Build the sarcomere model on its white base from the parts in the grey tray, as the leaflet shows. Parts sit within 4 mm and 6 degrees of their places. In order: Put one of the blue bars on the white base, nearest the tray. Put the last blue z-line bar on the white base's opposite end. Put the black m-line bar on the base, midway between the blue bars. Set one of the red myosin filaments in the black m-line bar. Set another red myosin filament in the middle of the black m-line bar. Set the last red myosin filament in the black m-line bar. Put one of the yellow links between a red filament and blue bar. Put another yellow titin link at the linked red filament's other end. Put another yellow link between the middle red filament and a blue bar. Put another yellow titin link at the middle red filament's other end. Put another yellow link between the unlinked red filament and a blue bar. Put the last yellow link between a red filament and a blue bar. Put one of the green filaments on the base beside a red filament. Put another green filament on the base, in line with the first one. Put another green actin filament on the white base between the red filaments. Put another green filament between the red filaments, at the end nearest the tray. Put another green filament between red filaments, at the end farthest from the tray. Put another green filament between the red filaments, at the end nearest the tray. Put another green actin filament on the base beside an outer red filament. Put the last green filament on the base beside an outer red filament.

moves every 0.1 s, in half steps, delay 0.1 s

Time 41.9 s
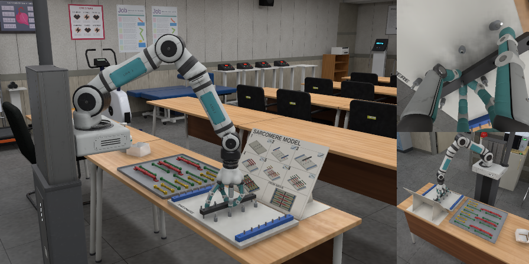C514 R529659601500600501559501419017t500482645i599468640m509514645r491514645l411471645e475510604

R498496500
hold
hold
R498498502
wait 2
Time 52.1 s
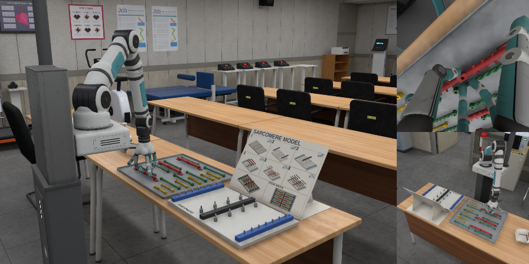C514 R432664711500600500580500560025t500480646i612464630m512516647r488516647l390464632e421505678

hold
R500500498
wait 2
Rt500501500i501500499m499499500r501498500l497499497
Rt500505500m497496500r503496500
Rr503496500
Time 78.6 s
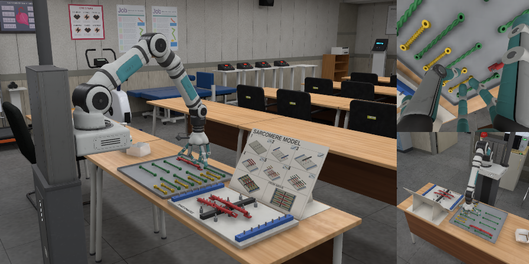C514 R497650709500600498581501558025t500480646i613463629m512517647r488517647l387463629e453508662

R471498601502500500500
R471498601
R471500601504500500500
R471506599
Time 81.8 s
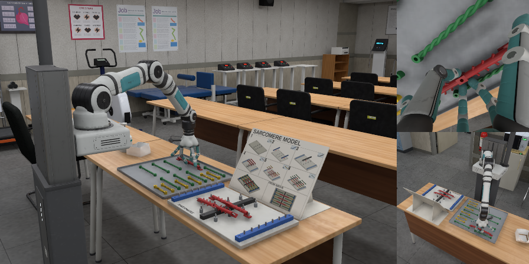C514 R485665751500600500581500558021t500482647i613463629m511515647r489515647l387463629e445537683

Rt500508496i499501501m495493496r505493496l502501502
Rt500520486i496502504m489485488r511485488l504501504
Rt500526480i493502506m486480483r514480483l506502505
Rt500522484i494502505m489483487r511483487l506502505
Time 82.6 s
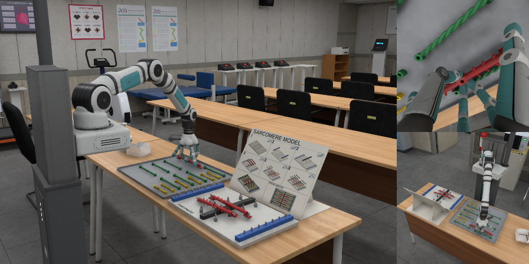C514 R485662751500600500581500558011t500486645i604466637m507512645r493512645l396466637e444536683

R509424471i497501502l506502504
R521424444m488478484l507502504
R530442419i497501502r511478484l507502504
R537468402i496501502m489478484l506502504
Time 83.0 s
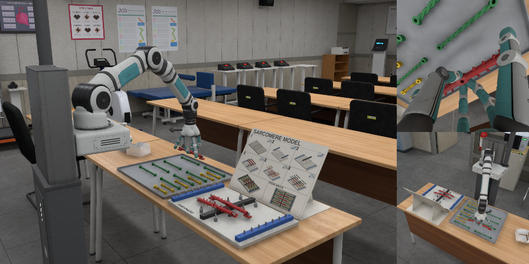C514 R489647743500600500581500558011t500486645i600468640m507512645r493512645l404469642e444522678

R538488396l506502503
R540496394
R540498394t500526481i496501502l502501500
R540498394i496502502m490478484r510479485l501500500
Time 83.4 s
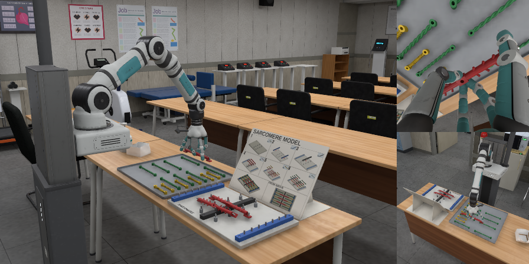C514 R498645721500600500581500558011t500486645i595469642m507512645r493512645l411471645e449511667

R540496394
R540498394i497501502
R540498394i497501501
R540498392
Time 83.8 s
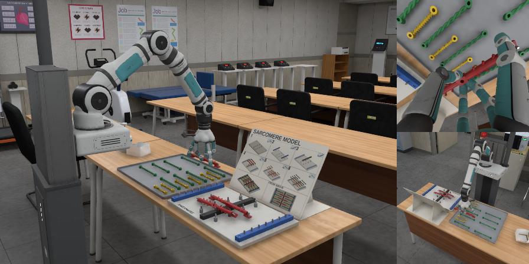C514 R507645699499600500581500558011t500486645i592470644m507511645r493511645l411471645e455506657

R540498394
R540498394
R540498394m491478484r509478485
R540498394
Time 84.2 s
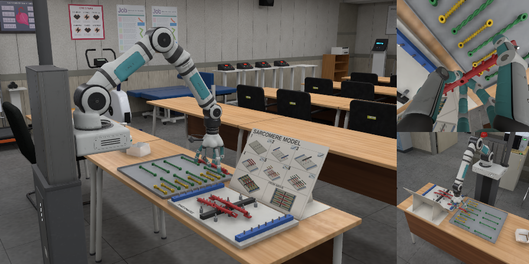C514 R516645676499600500581500558011t500486645i589471645m507511645r493511645l411471645e460503646

R540498394
R540498394
R540498394
R540500394
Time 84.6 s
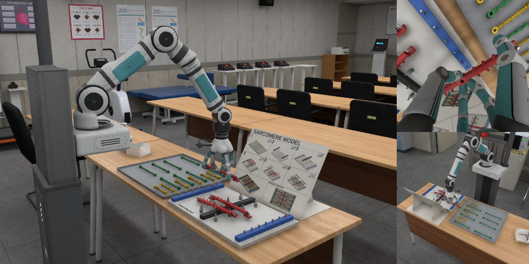C514 R525645654499600501581500558011t500486645i589471645m507511645r493511645l411471645e465502634

R540500394
R540498394500500498500
R540498396
R538504396m492477484r508478485
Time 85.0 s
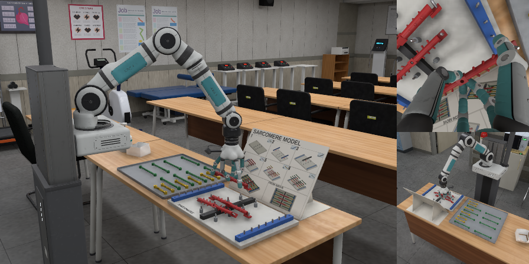C514 R534645632500600501581500559011t500486645i589471645m507511645r493511645l411471645e470504622

R535516406
R529528423
R519536448
R509536473
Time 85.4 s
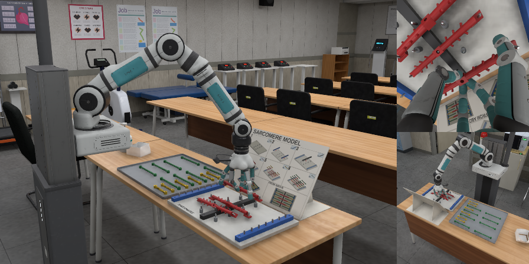C514 R542650613500600501581500559011t500486645i589471645m508511645r493511645l411471645e474509612

R501526492
R498512500
hold
R498498500
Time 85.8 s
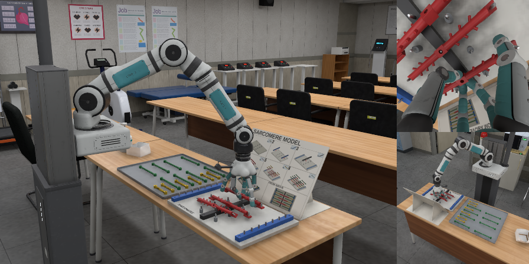C514 R543655611500600500581500559011t500486645i589471645m508511645r493511645l411471645e477514610

hold
Rm492477484r507477485
hold
R496498502
hold
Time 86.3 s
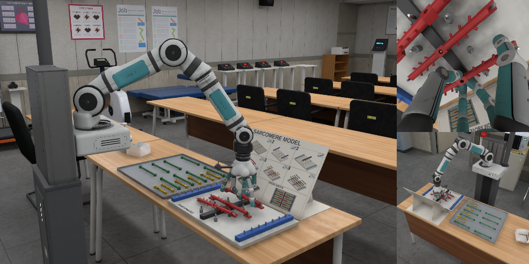C514 R543655611500600500581500558011t500486645i589471645m508511645r492511645l411471645e477514610

R496498500
hold
Rm493477485r507478486
Ri507497496l492498496
Ri515495490l484495490
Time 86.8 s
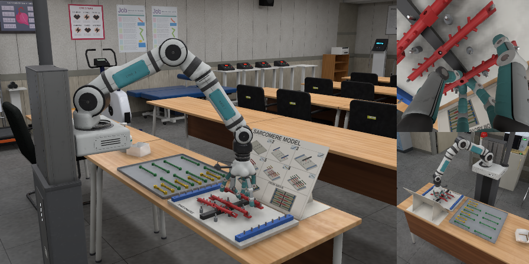C514 R542655612500600500581500559011t500486645i589471645m508511645r492511645l411471645e477514610

Ri517494489l484495490
Ri516495489l486496490
Ri511497491l489497491
hold
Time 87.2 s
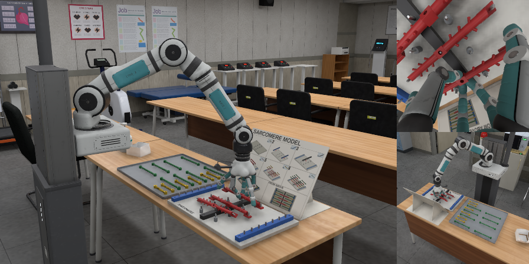C514 R542655612500600500581500559011t500486645i605466635m508511645r492511645l395466635e477514610

Ri503499497
hold
hold
hold
R500498500498498502500
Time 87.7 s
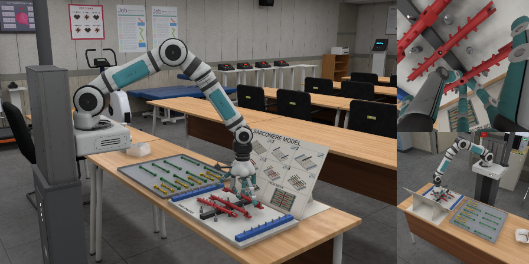C514 R542655612500600500581500559011t500486645i611464629m508511645r492511645l388464629e477514610

R502500500496498504500
R500508502
R498514500
R498516500
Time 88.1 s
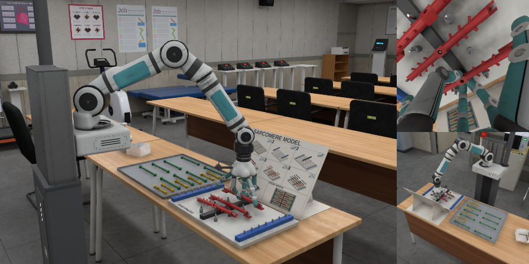C514 R542657612498600499581502559011t500486645i612464629m508511645r492511645l388464629e478515611

R500516500
R498510500
hold
R498500498
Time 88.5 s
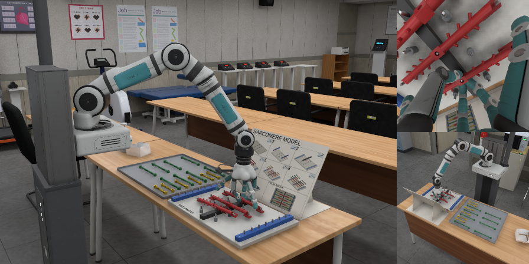C514 R543659612498600499581502559011t500485645i612464629m508511645r492511645l388464629e479518611

hold
Rt500521486m494482489r506483490
R498500500t500507496m498494497r502494497
Rt500499500m500501500r500501500
hold
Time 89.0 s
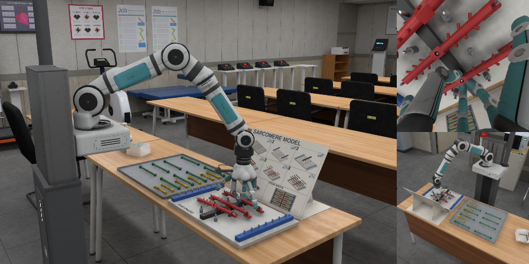C514 R543659612498600499581502559012t500485646i612464629m508511645r492511645l388464629e479518611

Rm501501500r499501500
Rt500500499m501501500r499501500
Rt500498499m502502500r497502500
Rt500497499m503502500r497502500
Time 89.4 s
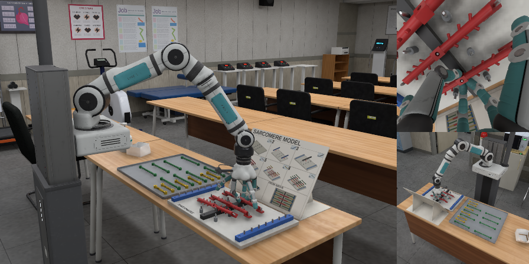C514 R543659612498600499581502559015t500483646i612464629m508512645r492513645l388464629e479518611

Rm503503500r497503500
Rt500499500
Rt500501501r498502501
Rm502502501r498502501
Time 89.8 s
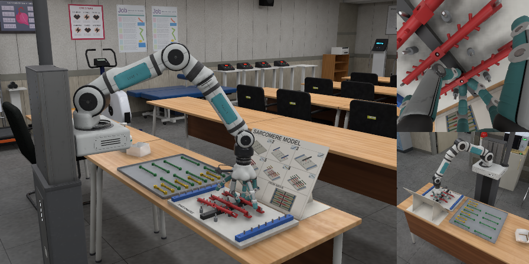C514 R543659612498600499581502559021t500481646i612464629m511515645r489515645l388464629e479518611

Rt500499501i501500500m503503502r497503502l499499500
Rt500503498i500500501m499498499r501498499l500500501
Rt500506497i497501503m496495498r504495498l503501503
Rt500505498i494502505m497496499r503496499l506502505
R500492500t500496502i501500499m502503502r498504502l499500499
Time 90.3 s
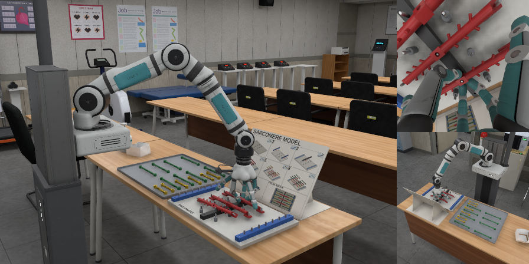C514 R543659612498600499581502559017t500484644i611464631m510513644r490513644l389464631e479518611

R500486500t500494503m504505503r496505503
R498476500t500494503i504499497m504505503r496505503
R494468499t500498501m501502501r499502501
R477458488505500491500
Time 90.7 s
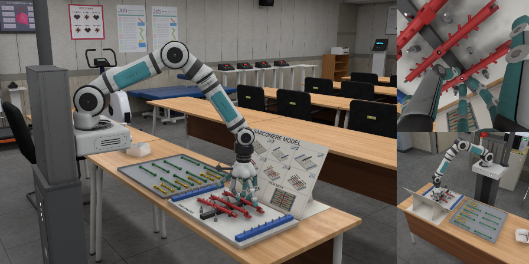C514 R543656612498600499581502559028t500478647i613464629m513517647r487518647l388464629e478516611

R458454476512498483500t500501499r501499499
R445466471516498480500
R445484473516500480500
R450494477514500481500
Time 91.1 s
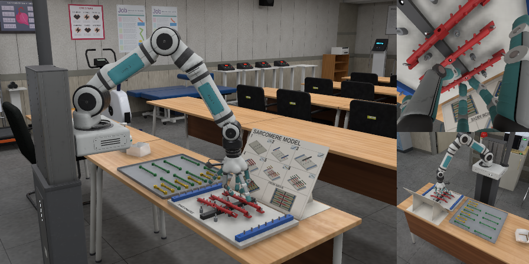C514 R534649607510599508579488559026t500479646i613464629m512517647r488517647l387464629e471504606

R458496478512500483500
R464498479511498485500
R466498481511498487500
R466498483511500487500
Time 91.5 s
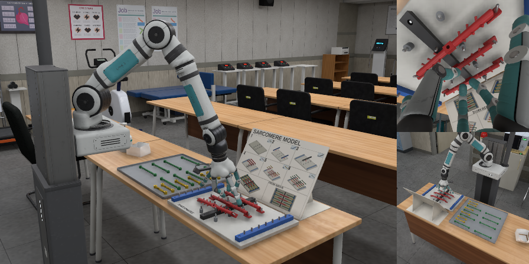C514 R526648603522596517577473558026t500479646i613464629m512517647r488517647l387464629e466498600

R464500483511500487500
R464502483509498487500
R464504481511498485500
R462504482511500485500
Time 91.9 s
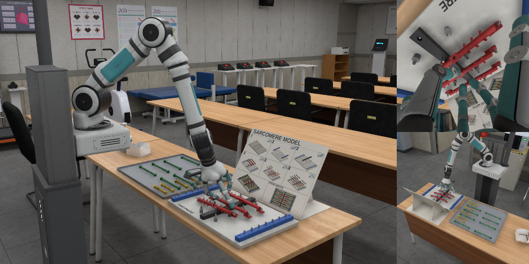C514 R519649599530592524574462556026t500479646i613464629m512517647r488517647l387464629e463497594

R462506480511500485500
R464514481510500483500
R468518483509500485500
R481512490
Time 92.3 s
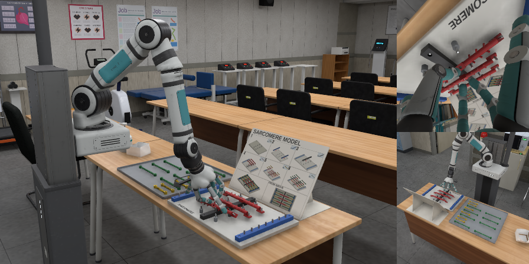C514 R512651595541586531569449552026t500479646i613464629m512517647r488517647l387464629e462498586

hold
hold
hold
hold
R502508504502498498500
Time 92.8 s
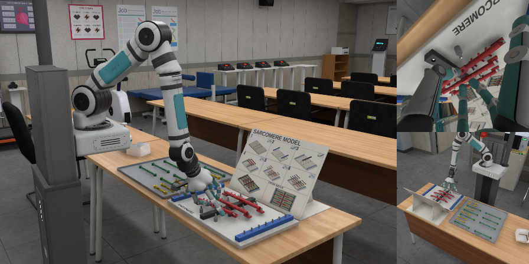C514 R511652595542585532568447551026t500479646i613464629m512517647r488517647l387464629e462500583

R507516507504498496500
R509522509
R511520509
R509518509
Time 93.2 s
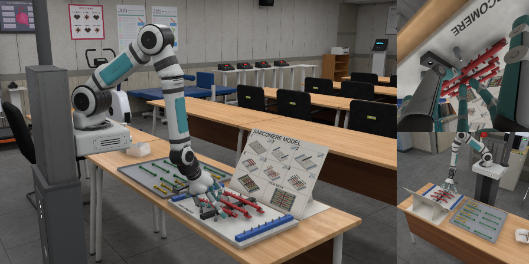C514 R512655596543584534566445551026t500479646i613464629m512517647r488517647l387464629e465503583

R507514507
R507512505
R504508504
R500504502
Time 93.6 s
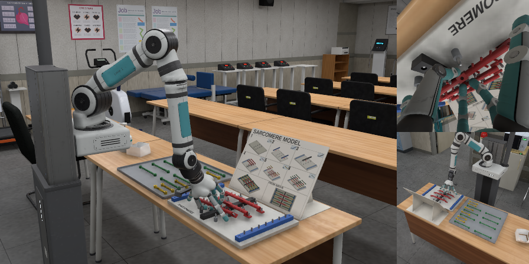C514 R514659597543584534566445551026t500479646i613464629m512517647r488517647l387464629e468507583

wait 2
Rt500501500m498498499r501498500
Rt500505500m497495499r503496500
hold
Rt500505500m497496500r503496500
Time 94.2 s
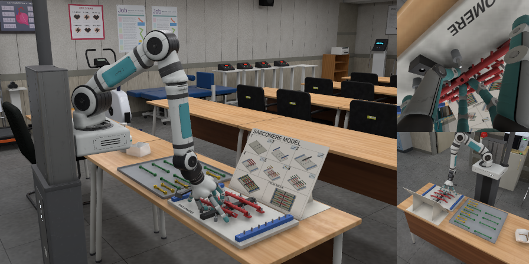C514 R514660598543584534566445551023t500480646i613464629m511516647r489516647l387464629e469507583

Rt500501500m500499500r500499500
Rt500512493i497500502m493491494r507490494l503501503
Rt500523483i494502505m487482485r513482485l505501505
Rt500528479m485479482r516478481l506502505
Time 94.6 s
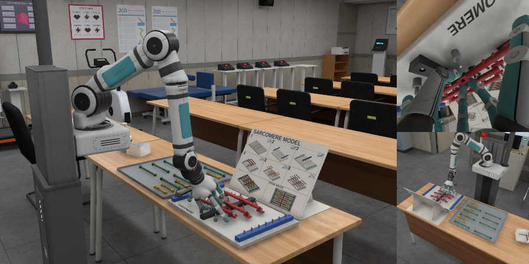C514 R514659598543584534566445551016t500484646i612464630m509513646r491513647l387464629e468507583

Ri494502505m487480484r514480483l506502505
Rt500528479i494502505m487478483r513478482l506502505
R498496500t500528478i494502505m487478482r513477481l506502505
R498484500i494502504l506502504
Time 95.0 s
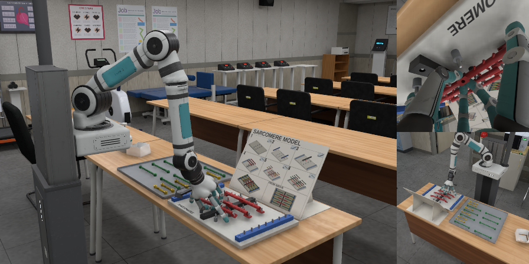C514 R514660598543584534566445551011t500486645i605466635m507512645r494512645l394466635e469507583

R498470500t500529477i494502504l506502504
R498462500i493502504m487477482l505501503
R498462500i493502504l506502504
R498470498498500504500i493502504
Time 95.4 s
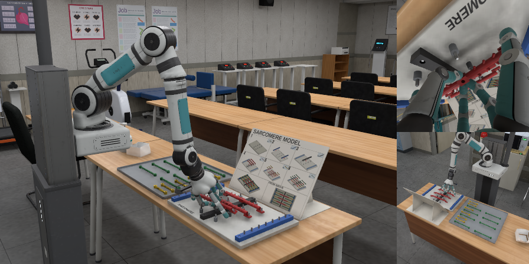C514 R514655598543584534566445551011t500486645i598468640m507512644r494512645l401468640e466503585

R500478498495500509500i494502503r512476481
R502482496492500517500
R501484494486500523500
R501488492486500523500i498500501m489477482
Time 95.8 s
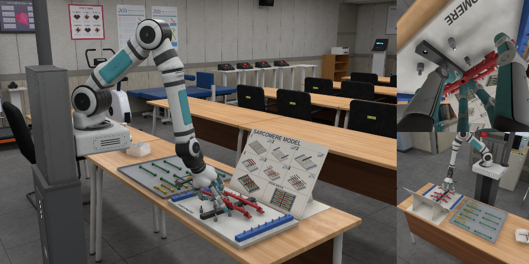C514 R514650597538587531570452553011t500486645i591471644m507511644r493512645l406470643e462498588

R503492490488502519500
R501498490490502519500
R503498490490502517500
R501500492488502519500
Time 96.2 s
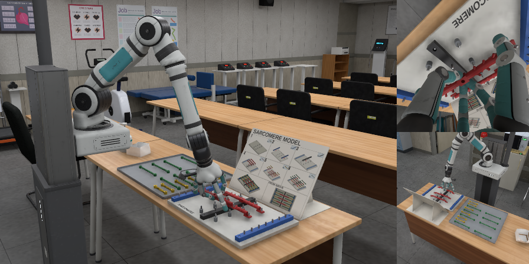C514 R515648595524595522576468556011t500486645i589471645m507511644r493511645l406470644e461495592

R501502492488502519500
R501504492488502519500
R499508492486502523500
R501510492484502526500m490476482r511476481
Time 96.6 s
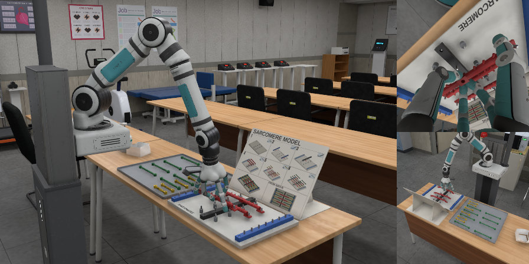C514 R515649593511599513580484557011t500486645i589471645m507511644r493511645l406470644e463497595

R501514494484502522500
R500516496488502517500
R498516498493500511500
R498514498
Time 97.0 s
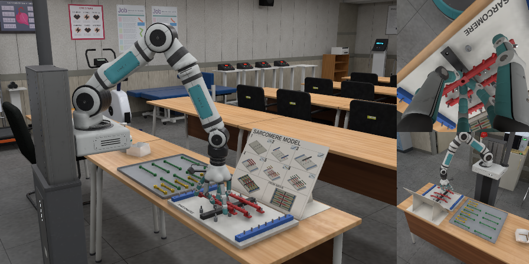C514 R515652591495600503582503557011t500486645i589471645m507511644r493511645l406470644e468502598

R496508500
hold
R498498500
Rm490476482r510475482
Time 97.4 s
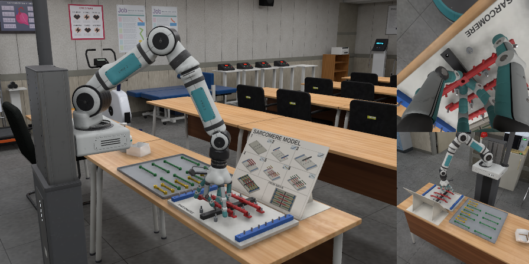C514 R515655591493600501582505557011t500486645i589471645m507511644r493511645l406470644e470503598

Ri509498495l493498495
Ri514496491l492497494
Ri515495490l491497493
Ri514495490l490496492
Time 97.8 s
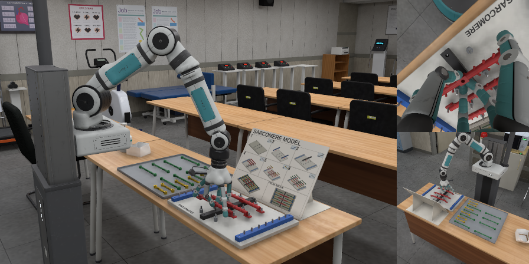C514 R515655591493600501582505557011t500486645i598468640m507511644r493511645l401468640e470504598

Ri511496491l489496491
hold
Ri504499496
hold
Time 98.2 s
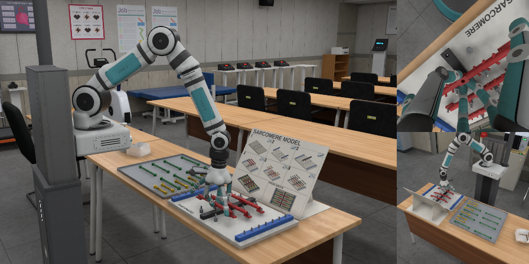C514 R515655591493600501582505557011t500486645i610464630m507511644r493511645l390464631e470504598

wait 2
R498502500502500498500
R500506500504498496500
R500510498504498496500
R498514500
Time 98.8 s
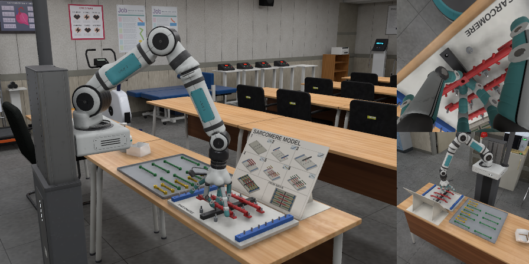C514 R515655591495600503582503558011t500486645i611464630m507511644r493511645l389464630e470504598

R498518500
R498518500
R498510500
hold
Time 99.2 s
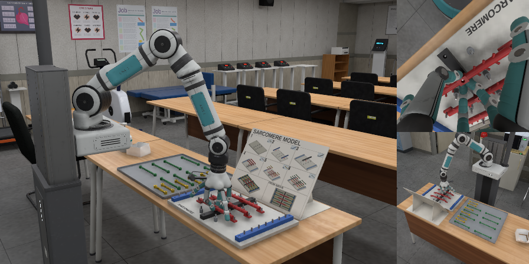C514 R516659591495600503581502558011t500486645i611464630m507511644r493511645l389464630e472506597

hold
Rt500516490m494487492r506487492
Rt500501500i500499500m500499500r500499500
Rt500499500i500499500m500501500r500501500
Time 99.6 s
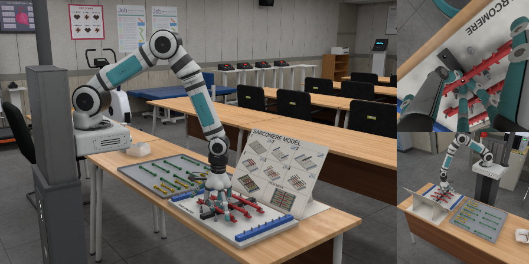C514 R516659591496600503581501558011t500485645i611464630m507511645r493511645l389464630e472507597

Ri500501500m500501500r499501500
Rt500500499i500501500m500500499
Rt500499499m501500499r499501500
Rt500497500m502502499r498502500
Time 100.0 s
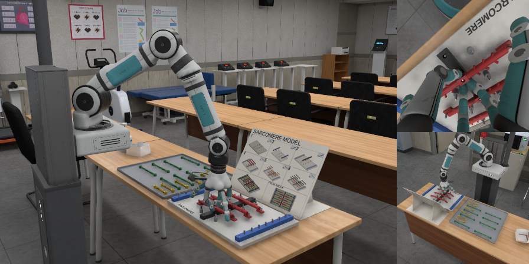C514 R516659591496600503581502558015t500484645i610464630m508513645r492512645l389464630e472507597

Rr498503501
Rr497503501
Rt500498500
Rr497503501
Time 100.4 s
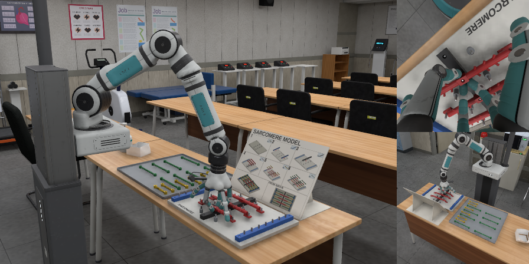C514 R516660591496600503581502558018t500482645i610464630m510515644r492513644l389464630e472507597

hold
Rt500498501
Rt500496502i502499499m503503502r495505503l498500499
Rt500499501m502501501r498502502l499500500
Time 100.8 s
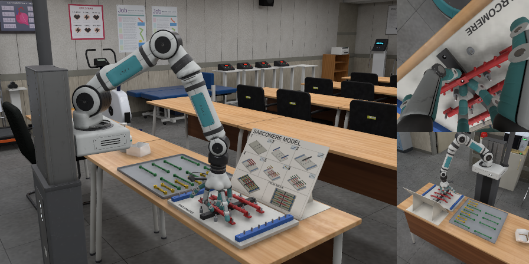C514 R516660591496600503581502558020t500481644i610464630m510515644r491514644l389464630e472507597

R498492500t500503499i500500501m499498499r500498500l503501503
R496476500t500508497i496501504m496494497r503495498l506502505
R485460511t500498502i501500500m502502502r498503502l500500499
R469454533t500495503l497499497
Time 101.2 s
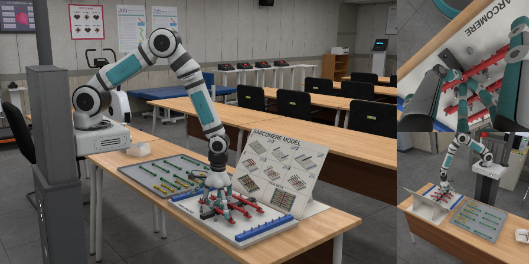C514 R515656592495600504581502558015t500485643i611464631m509513644r491512644l391465633e471505597

R449462559498500498500i502499498
R435478577
R433490577r499501500
R458496546
